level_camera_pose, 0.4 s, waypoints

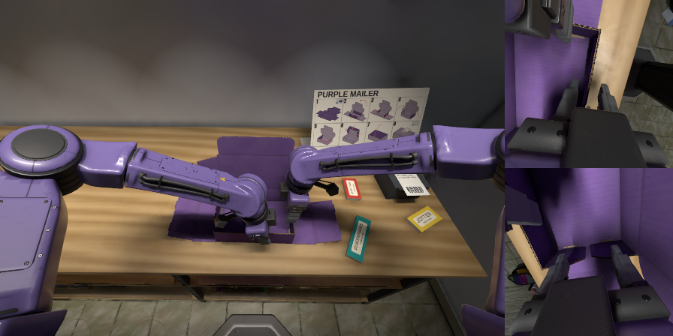R 115 582 332, -5 100 2, 1 -2 100, 70. L 36 590 252, 23 97 0, -2 1 -100, 34. Base. Head 0 50. Camera 665, 0 76 65, 100 0 0
R529646333495600502501498600070 L509648313523597500498501400034 B500500500 E500500

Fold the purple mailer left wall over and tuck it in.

R529648334495600500500500600071 L499618321504600498497498400046
